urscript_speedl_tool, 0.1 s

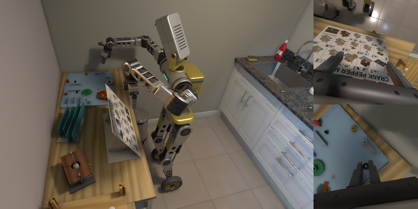R -388 889 1537, -36 93 11, 30 0 95, 16. L -77 702 835, 0 100 0, 28 0 -96, 110. Base. Camera 1047, 5 66 75, 100 -8 0

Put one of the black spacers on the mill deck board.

speedl(in_tool([-0.004, -0.009, -0.001, 0.00, 0.00, 0.00]), a=5) # right
rq_move(255) # right
speedl(in_tool([0.000, 0.000, 0.000, 0.00, 0.00, 0.00]), a=5) # left
rq_move(0) # left
set_base([0.000, 0.000, 0.26])
